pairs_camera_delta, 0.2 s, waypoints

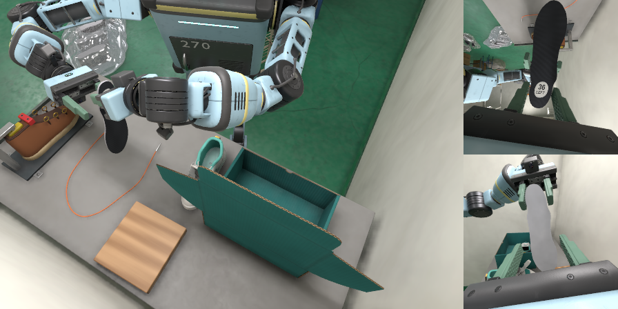R -311 -112 707, 77 58 -27, -60 51 -62, 70. L -259 -127 632, -74 -18 65, -63 52 -58, 43. Base. Camera 1747, 3 -50 -87

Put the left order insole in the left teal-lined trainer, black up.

R: position x=-5 y=+3 z=+6 rotation rx=-5.7 ry=-11.3 rz=+2.2 | L: position x=+17 y=+1 z=+4 rotation rx=-3.7 ry=+3.5 rz=+3.6 grip=-1 | base forward=+0 left=+0 turn_left=+0.0
